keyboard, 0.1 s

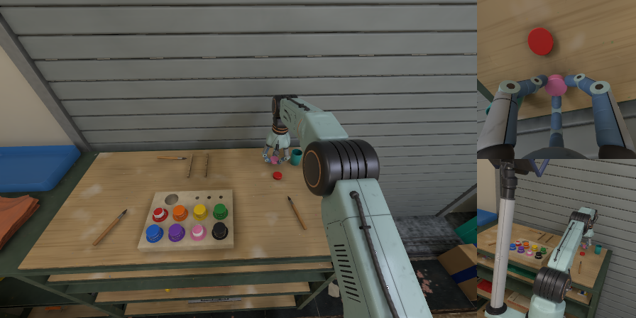R 152 570 605, -1 100 4, -74 -3 68, 32, tips 0 -24 146, 20 12 146, -21 12 146. Base. Camera 622, 0 69 73, 100 0 0

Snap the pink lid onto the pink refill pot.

> a15 r5 s18 q4 x15 thumb 0 -1 1 index 2 1 1 middle -1 0 1
